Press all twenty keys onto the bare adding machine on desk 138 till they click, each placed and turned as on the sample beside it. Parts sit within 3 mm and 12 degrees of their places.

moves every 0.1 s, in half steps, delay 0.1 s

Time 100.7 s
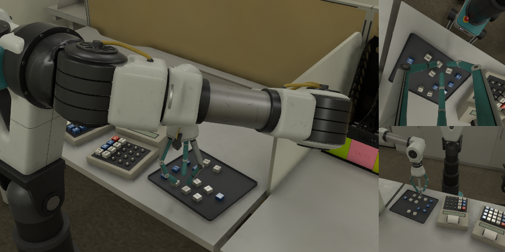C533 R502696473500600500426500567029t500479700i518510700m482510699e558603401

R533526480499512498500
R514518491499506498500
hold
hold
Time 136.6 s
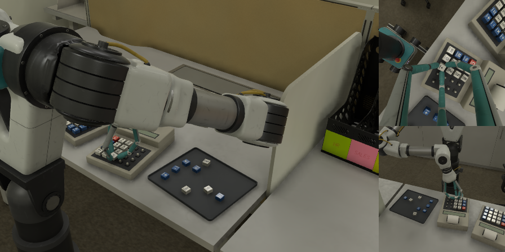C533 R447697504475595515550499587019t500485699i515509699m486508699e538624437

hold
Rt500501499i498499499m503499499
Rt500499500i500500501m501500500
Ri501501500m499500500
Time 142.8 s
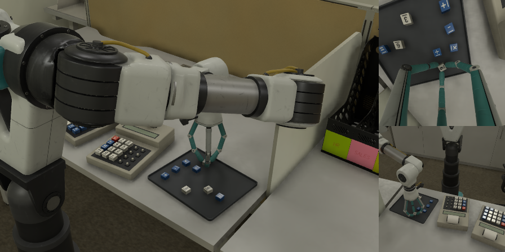C533 R516705508500600500500500600020t500483699i513508699m486509700e551605427

Rt500502499
hold
Ri498499499
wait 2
R494486500500496500500
R487472500501488502500
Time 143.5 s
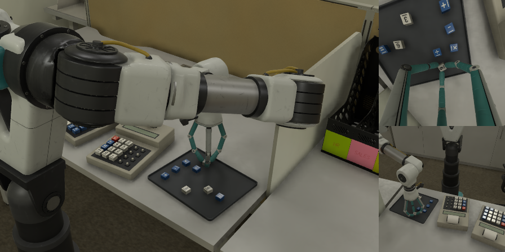C533 R516705508500600500500500600020t500483699i513508699m486509699e551605427

R468454505503468503500
R448444508506446506500
R424442512509426507500
R403446513510414509500e496472525
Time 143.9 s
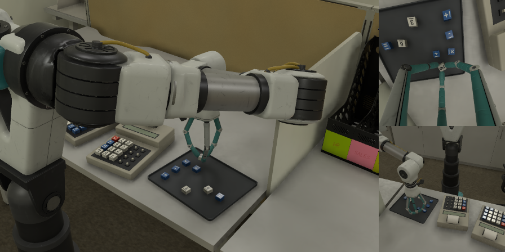C533 R510698509497600502478497598020t500483699i513508699m486508699e552601428

R391456515512408511500e492478530
R385462517516406509500e489484534
R381474516519406510500m502496499e485496535
R381482518520408510500
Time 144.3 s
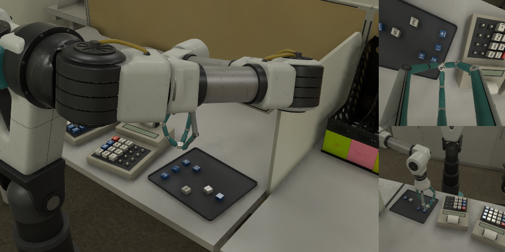C533 R491690512489599506431488571020t500483699i513508699m486508699e549598435

R383494518522410507500
R388506518524414507500
R406520516523424505500
R429528514518438504500
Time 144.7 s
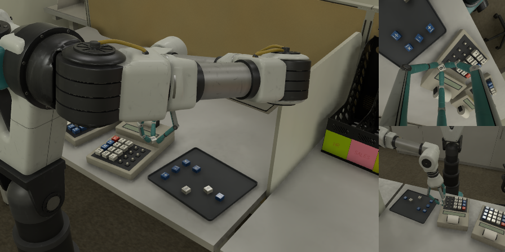C533 R471690515480597511405478523020t500483699i513508698m485508699e545601442

R455528510513460502500
R474522505
R488512502504492501500
hold
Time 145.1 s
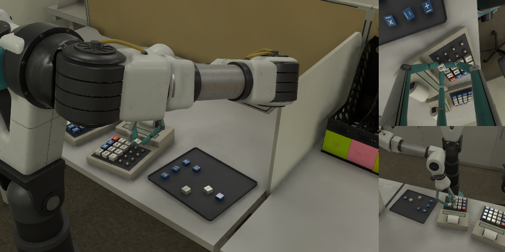C533 R463694517477596513403476499020t500483699i513508698m485508699e543604444

hold
hold
R497502499503500497500t500503499m504498499
R495506498504500494500
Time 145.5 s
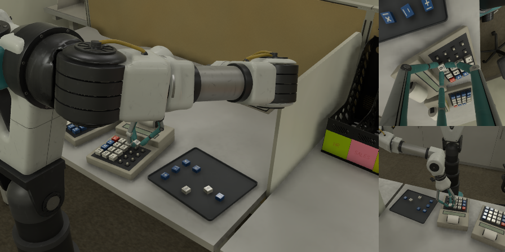C533 R463695517476596514403476498020t500483699i513508698m485508699e543605444

R493510498504498494500
R494510500502498495500
R494508502
R496504501
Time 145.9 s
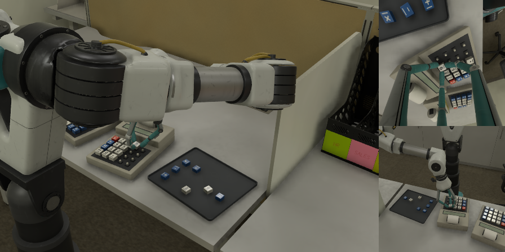C533 R463697517479597515402479497020t500483699i513508698m486508699e542606445

hold
R497500499
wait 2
Rt500501500i499500500m502498500
Rt500501500i499500500m500500501
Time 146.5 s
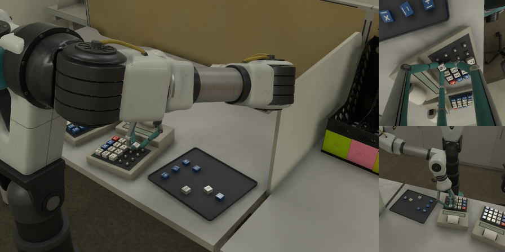C533 R463697517479597515402479497020t500483699i513508699m486508699e542606445

Rt500499500i501500500m499501500
Rt500498500i502501500m498501500
Rt500498500
Rm498501500
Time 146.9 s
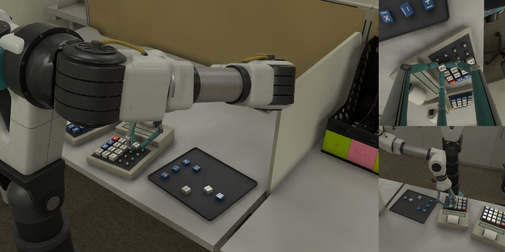C533 R463697517479597515402479497023t500481699i515509699m485508699e542606445

hold
Rm497502500
hold
hold
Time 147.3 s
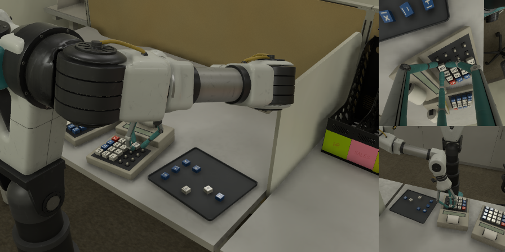C533 R463698517479597515402479497024t500481699i515509699m485509698e542606445

Rm497502501
hold
R494492502496500495500e495484515
R492484503492500490500
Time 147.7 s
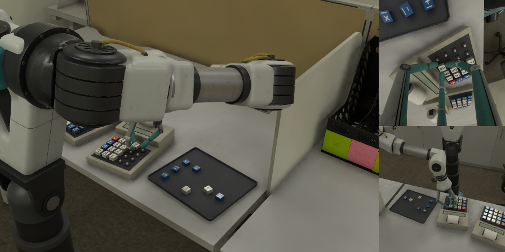C533 R463697517480597515402480497024t500481699i515509699m484509699e541606445

R489480506487500481500m497502502
R489480504483500474500t500502501i499499501m501499501
R489484506479500471500t500504501i497498501m504497500
R489490504480500473500t500505500m506496499
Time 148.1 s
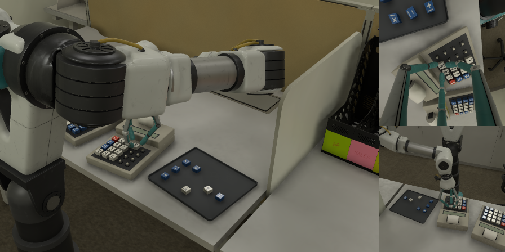C533 R462694518492600506400492498023t500483700i514508700m483510700e535600456

R492496503487500481500t500506500i496497500m506497500
R494502500t500506500i495497500m505497500
Rt500505500i495497500m505498500
R499504498t500506500i495497500m505497500
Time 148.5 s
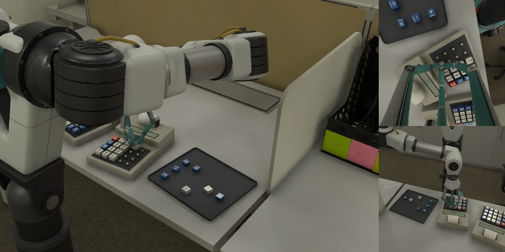C533 R462695518500600500400500498008t500491700i508505700m490506700e530598461

R498508501t500506500i495497500m505497500
R498514501t500505500i495497500m505497500
R497518499t500502499i498499499m502499499
R497522499t500506498i494496498m506496498
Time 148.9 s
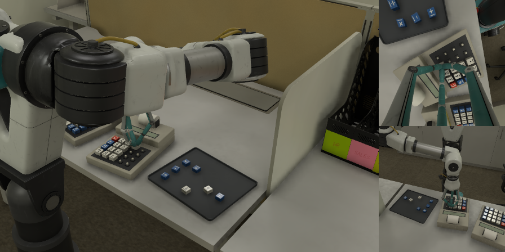C533 R462695518500600500400500498000t500495700i506503700m494504700e530599461

R497524499
hold
hold
R497506499
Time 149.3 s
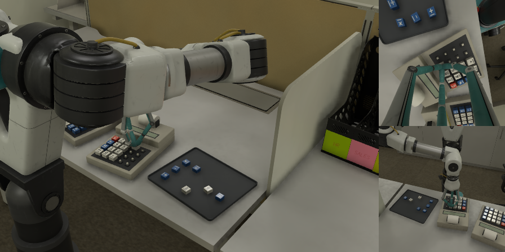C533 R462696518500600501400500498000t500495700i506503699m495503699e530599462

R499494498m505497498
R507486491498502501500t500500499i498499499m501499499
R521482482500504500500t500491499i507504499m493504499
R544480463500510500500t500485500i512507500m488506500
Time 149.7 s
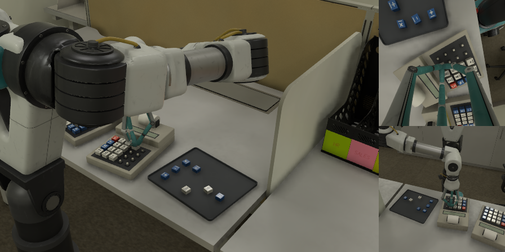C533 R463694517500600500400500499003t500493699i506504699m493504699e531598460

R568484446500514500500t500487500i512507500m489506500e560480436
R590488430500520500500
R604490421500524500500t500498500
R608496415500526500500
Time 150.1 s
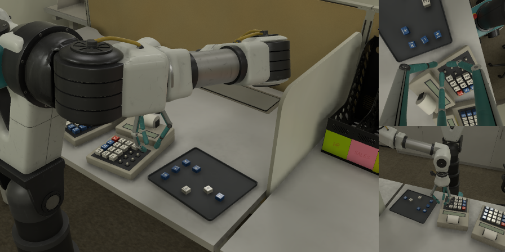C533 R478692506500600500401500510028t500480699i518511699m482510699e543595446

R610500415499526498500
R610504415499526498500
R610508415497526499500e551488374
R607514418497526499500e543488375
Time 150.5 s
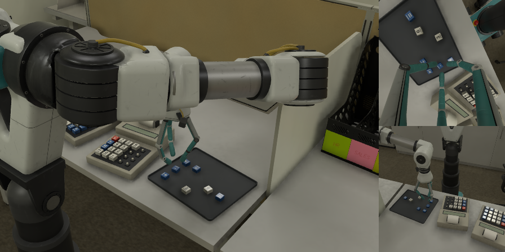C533 R497693491500600500403500526029t500479699i518511699m482510699e554594424

R602518422499524498500e534492378
R585526434500522500500e522500395
R566530447500518500500
R541528466
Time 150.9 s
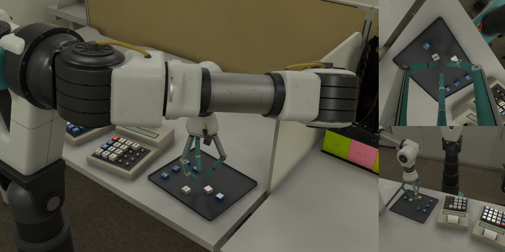C533 R513697479500600500408500539029t500479699i518511699m482510699e559594406

R521524482499506498500
R506514494
hold
hold
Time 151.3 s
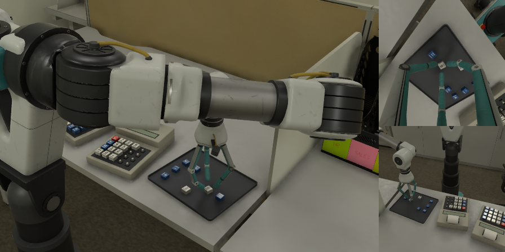C533 R516701477500600500409500541029t500479699i518511699m482510699e559595403

hold
R498506501
R499514503
R499520503
R498520501t500503500i498499500m502499500
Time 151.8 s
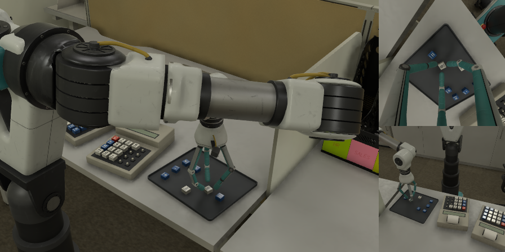C533 R517702477500600500409500541029t500479699i518511699m482510699e559596404

R496514499t500505500i496498500m504498500
R497508499t500505500
R498504501t500504500i496498500m503498500
Rt500501500i500499500m500499500
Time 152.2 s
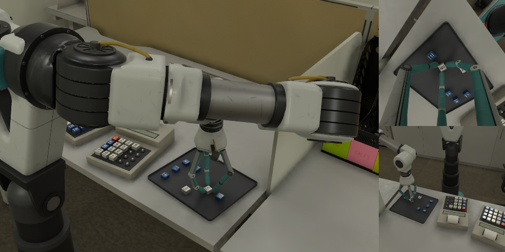C533 R516705477500600500409500541022t500484700i515509699m485509699e558597404

Rt500503499i497498499m504497499
hold
Rt500504499i496498499m505497499
hold
hold
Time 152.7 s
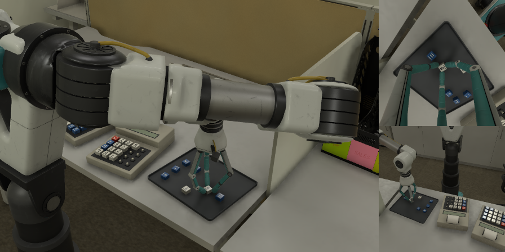C533 R516705477500600500409500541020t500484699i514508699m486509699e558598404

R492484503501498502500
R484470508501496502500
R463456521502490506500m504495498
R438448534505486509500
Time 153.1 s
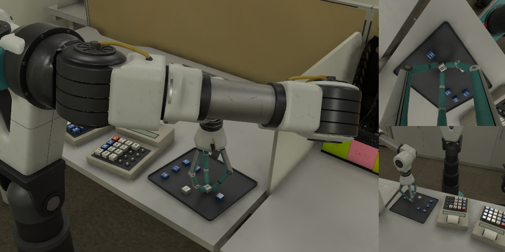C533 R515703478499600500408499540020t500484699i514508699m486509700e559596405

R414450551507480513500e494488549
R397456562509478514500e489490565
R386464568510476516500
R382470569512476515500
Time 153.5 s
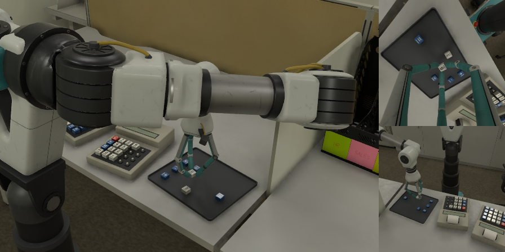C533 R500695487492600504405491529020t500484700i513508699m485508699e557595416

R380480570512476515500
R380486570514476516500
R382494569514476516500e468524571
R387502565515478514500e464526568
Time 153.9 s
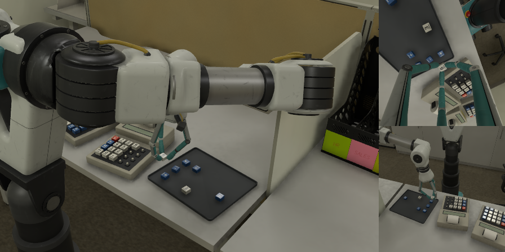C533 R479691500482598509403481514020t500484700i513508699m485508699e551598430

R403510555515480512500
R420516545512484509500
R447518529509490507500
R468516518
